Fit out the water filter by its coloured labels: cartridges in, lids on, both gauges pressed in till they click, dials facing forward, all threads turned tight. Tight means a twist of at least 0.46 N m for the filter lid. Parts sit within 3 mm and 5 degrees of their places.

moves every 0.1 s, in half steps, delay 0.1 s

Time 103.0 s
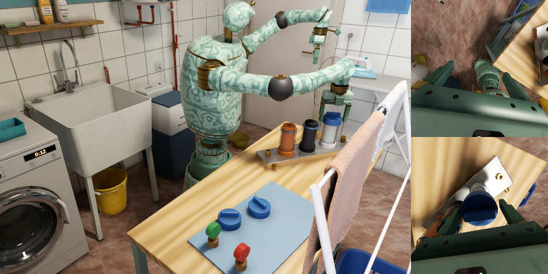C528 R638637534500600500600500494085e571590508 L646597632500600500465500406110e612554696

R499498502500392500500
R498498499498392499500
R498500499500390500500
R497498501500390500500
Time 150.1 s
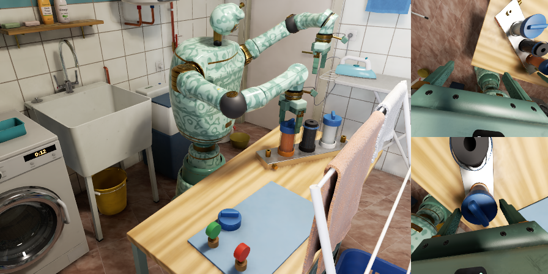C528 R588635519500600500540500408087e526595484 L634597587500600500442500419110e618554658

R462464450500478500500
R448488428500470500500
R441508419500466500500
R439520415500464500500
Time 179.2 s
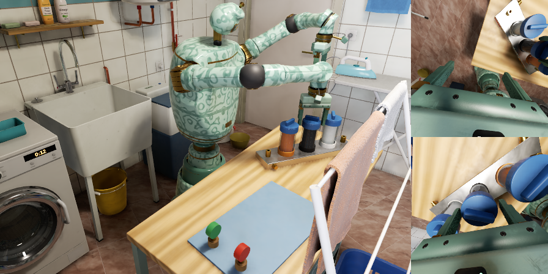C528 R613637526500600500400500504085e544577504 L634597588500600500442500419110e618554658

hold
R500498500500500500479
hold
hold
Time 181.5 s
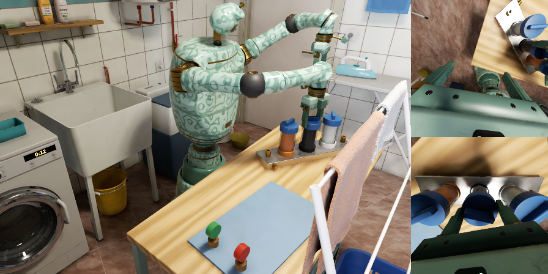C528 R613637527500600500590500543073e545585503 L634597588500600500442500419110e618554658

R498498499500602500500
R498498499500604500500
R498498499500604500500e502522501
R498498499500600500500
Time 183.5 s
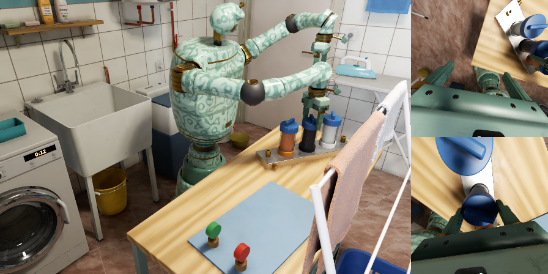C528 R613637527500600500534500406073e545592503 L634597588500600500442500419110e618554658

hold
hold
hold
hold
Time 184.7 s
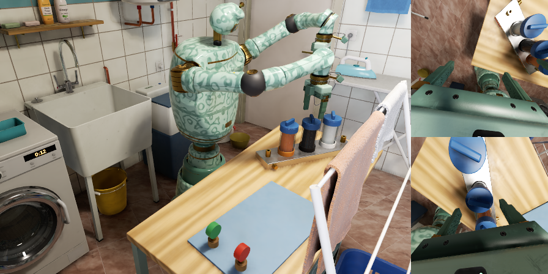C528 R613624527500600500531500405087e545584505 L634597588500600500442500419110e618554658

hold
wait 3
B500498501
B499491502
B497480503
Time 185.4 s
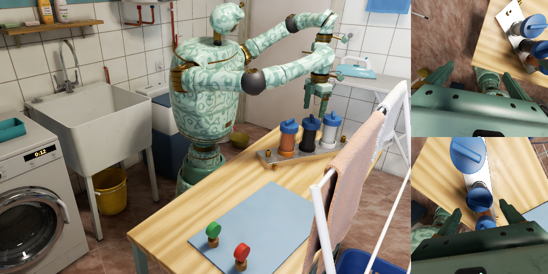C528 R613623527500600500531500405087e546583505 L634597588500600500442500419110e618554658

B496470505
B495462507
B495454508
B494448509
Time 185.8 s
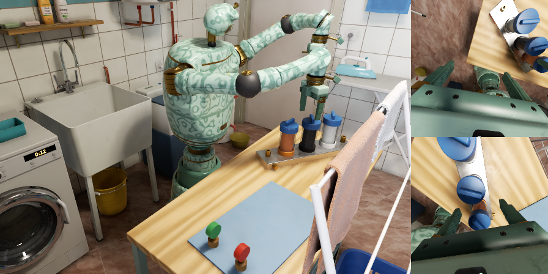C528 R606623519500600500533500405087e539583497 L626597581500600500443500418110e609554650

B494445510
B493442511
B493442511
B493444510
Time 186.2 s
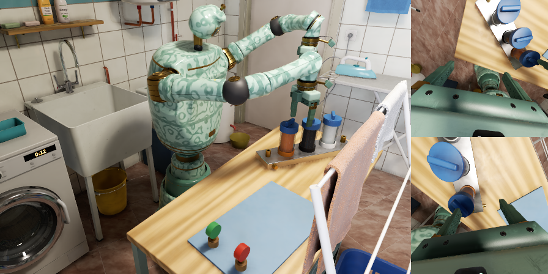C528 R594623506500600500535500406087e526583480 L613597568500600500445500416110e591554636

B494448509
B494454508
B495461507
B496469505
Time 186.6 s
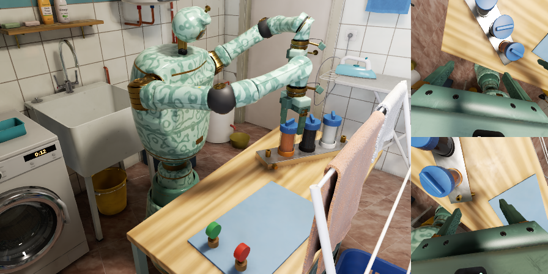C528 R580623489500600500538500408087e514583463 L596596552500600500448500415110e575554621

R501498503 B498479504
B499490502
hold
hold
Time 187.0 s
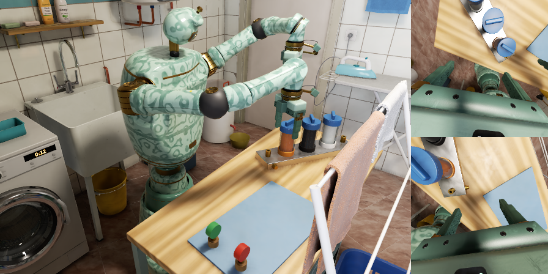C528 R574623483500600500539500408087e509583456 L590596546500600500449500414110e568554615

hold
hold
hold
hold
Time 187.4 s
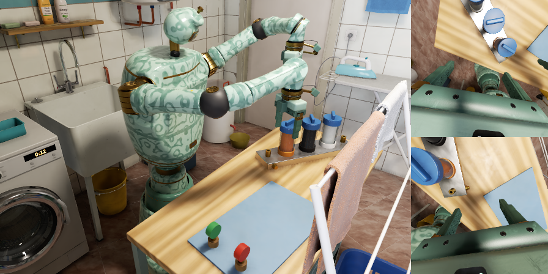C528 R575623484500600500539500408087e509583456 L590597546500600500449500414110e568554615

R496500498500498500497
R483504481501488498500
R467510462501476498500
R458514449501468498500
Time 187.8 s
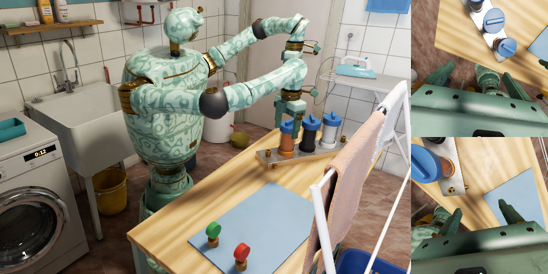C528 R573623482500600500543500410084e508583454 L590597546500600500449500414110e568554615

R454514444502464496500
R451514445504462497500
R452514443503462499496
R454516444501464498500
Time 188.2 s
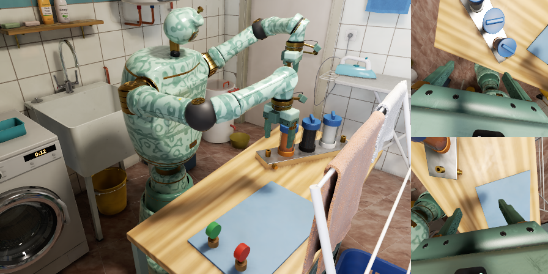C528 R565626472502600502562500422084e498586440 L590597546500600500449500414110e568554615

R454516444500464496500
R451514445502464496500
R451514445501464498497
R454516444499462497500
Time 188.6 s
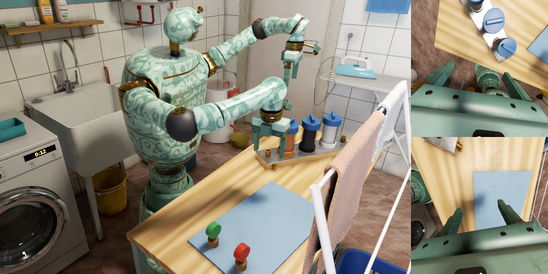C528 R554630458504600504584498445080e485588429 L590597546500600500449500414110e568554615

R454516444499464497500
R454514444500464496500
R453514446500464496497
R452516443500464496500
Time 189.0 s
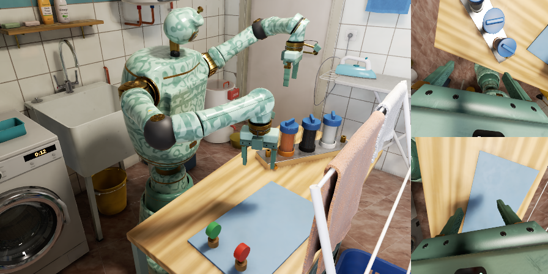C528 R543634445506600505596496471077e472589421 L590597546500600500449500414110e568554615

R452516443500462496500
R454514444500462496500
R454514444500464496496
R454514444498464495500
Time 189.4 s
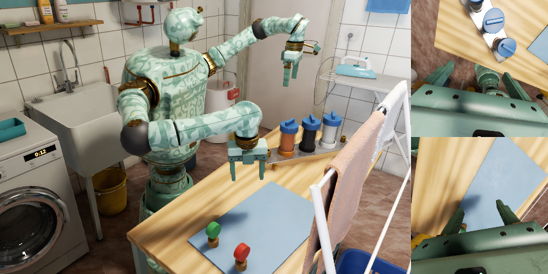C528 R533638433508599508600492499074e458591417 L590597546500600500449500414110e568554615

R453516446498464495500
R454516444498464495500
R454514444498464495497
R454514444498464495500
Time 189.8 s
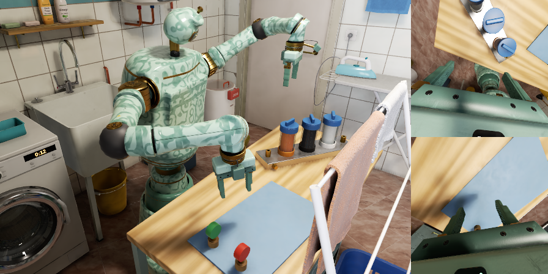C528 R523641420510599509596488526070e445592415 L590597546500600500449500414110e568554615

R454516444496464494500
R454516444496462494500
R454514447498464495500
R463514458498472495500
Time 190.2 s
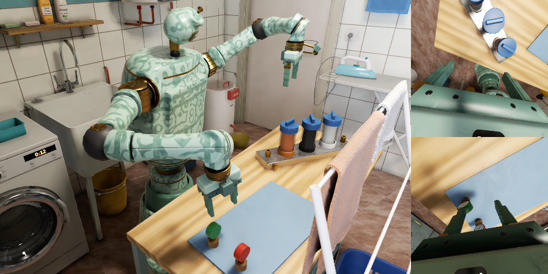C528 R513645408512599511584484552067e435592415 L590597546500600500449500414110e568554615

R474516470497480496497
R485512481498488499500
R492506489498494499500
hold
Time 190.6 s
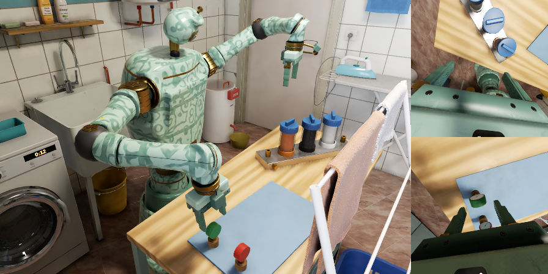C528 R507648400513599512574483566064e431593416 L590597546500600500449500414110e568554615

R498498499500500500500
R499498502
hold
hold
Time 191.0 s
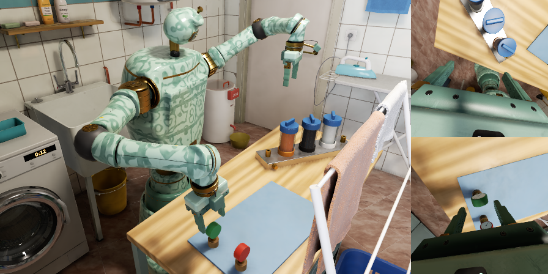C528 R506648400513599512573483566064e430593416 L590597546500600500449500414110e568554615

hold
R500514504
R500528509
R502536510
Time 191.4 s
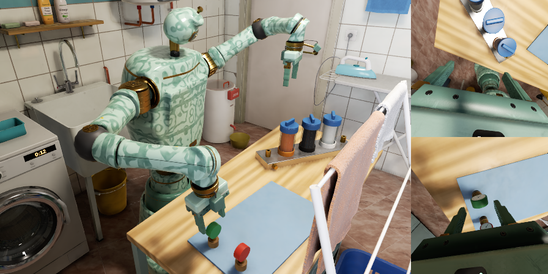C528 R506651400513599512573483566064e430593416 L590597546500600500449500414110e568554615

R504538506
R505536504
R503530504
R501516503
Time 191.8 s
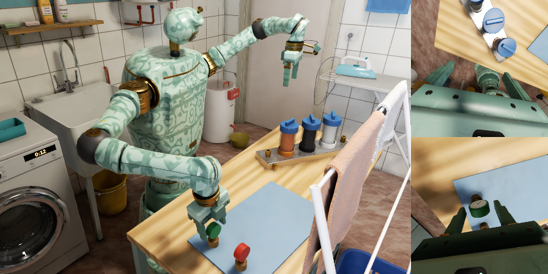C528 R507658402512599512573483566064e431596416 L590597546500600500449500414110e568554615

R501504503
hold
R500500500500500500470
hold
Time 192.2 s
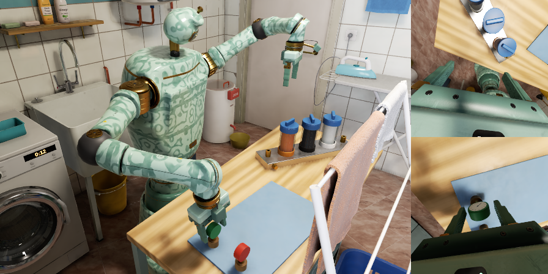C528 R507660402513599511573483566064e431597416 L590597546500600500449500414110e568554615

hold
R497498501
hold
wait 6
R497484501 L511500523
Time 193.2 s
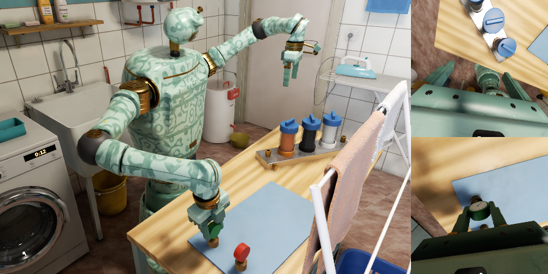C528 R507660402513599512573483566042e431597416 L590597546500600500449500414110e568554615

R497466501 L527500546
R499448502 L538498569
R502442505 L545498582
R512458526500502500500 L548500585
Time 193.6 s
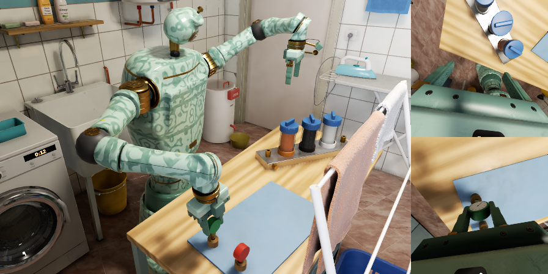C528 R507654402513599511573483566042e431595416 L595596555500600500449500414110e568556621

R525478550500506500500 L548502585
R539484572500508500500 L550500586
R546484589500508500500 L549500583
R548482594500510500500e544494497 L538500569
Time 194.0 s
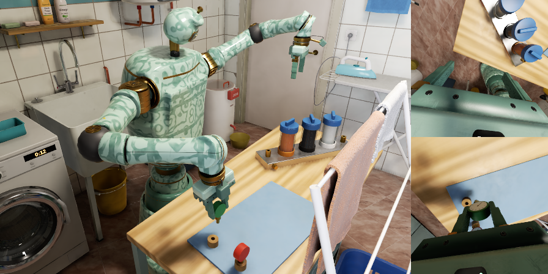C528 R512647412513599511576483563042e433594415 L606596574500600500449500414110e566561631

R549482597502510501500e550492497 L529500551
R548482594503510499500 L516500527
R548484594500510500500
R548484594500510500500 L498498499
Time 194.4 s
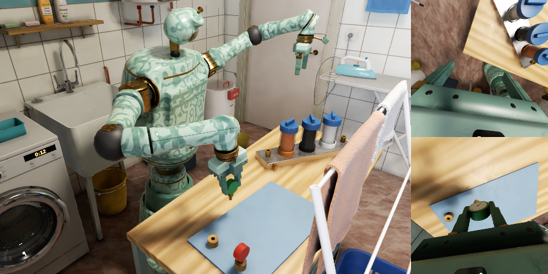C528 R523643433514599510580483557042e444593415 L613597585500600500449500414110e565564635

R550482595501510498500
R550482595501510498500
R548480594502510501500
R548480594502510501500
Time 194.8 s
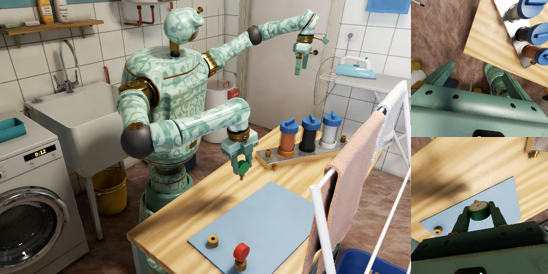C528 R534640454515599508584483551042e462592418 L613597585500600500449500414110e565564635

R548482594501510498500
R548482594501510498500
R548482594500512500500
R550482595500510500500
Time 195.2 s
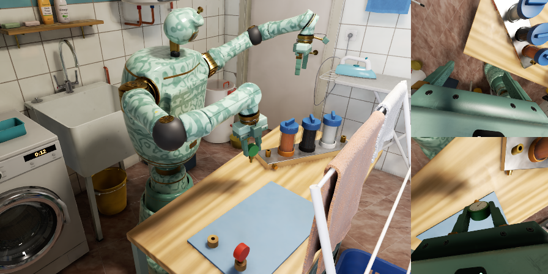C528 R544637472515599508588483545042e481591426 L613597585500600500449500414110e565564635

R551482593501510498500
R550482595501510498500
R548482594501510498500
R549482592501510498500
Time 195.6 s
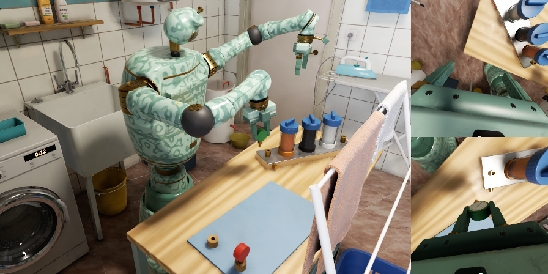C528 R556632496515599506592484537042e499589440 L613597585500600500449500414110e565564635

R546488589501510498500
R533522565501506498500
R520558536501504498500
R509562513
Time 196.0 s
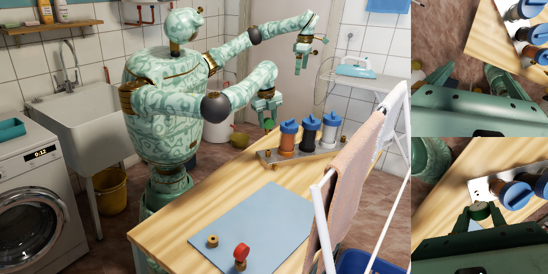C528 R566632514516599505594484530042e510588457 L613597585500600500449500414110e565564635

R501548503
R498530499
R498516499
hold
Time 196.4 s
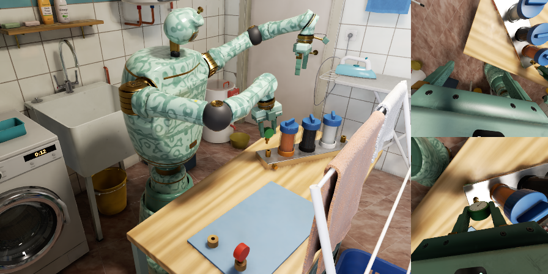C528 R567643516516599505594483529042e511595458 L613597585500600500449500414110e565564635

hold
hold
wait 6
R503508488498502499500 L498498499
R509516478496502498500
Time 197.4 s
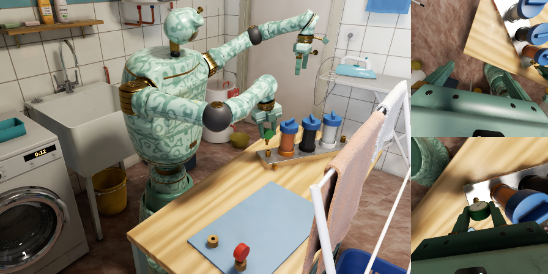C528 R567644516516599505594483529042e511595458 L613597585500600500449500414110e565564635

R507516481498502499500
R502512492
R499514497
R500516500
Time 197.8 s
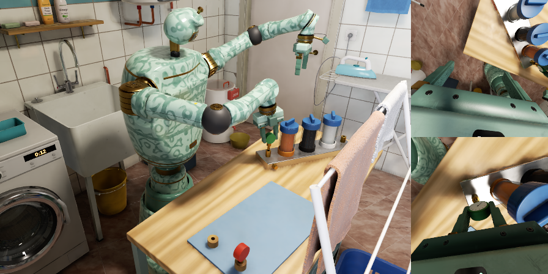C528 R569647512517599504594483528042e510597457 L613597585500600500449500414110e565564635

R500520500
R497522501
R497516501
hold
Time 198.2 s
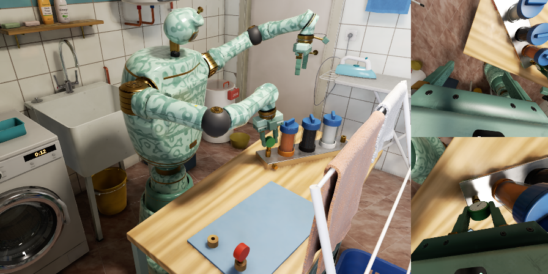C528 R569652512517599504594483528042e510599457 L613597585500600500449500414110e565564635

hold
R500506500
R500512500
R500518500
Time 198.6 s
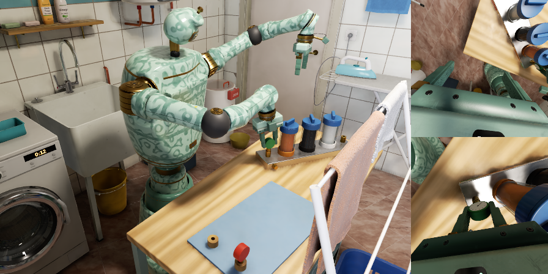C528 R569653512517598504594483528042e510600457 L613596585500600500449500414110e565564635

R502524501
R502532501 L502500501
R502536501
hold
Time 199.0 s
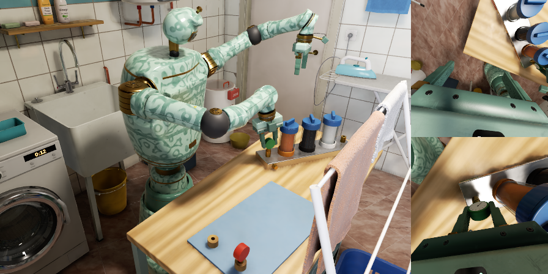C528 R569653512517598504594482528042e510600457 L612596585500600500449500414110e565564635

hold
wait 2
R501528503
R499518502
R499510502
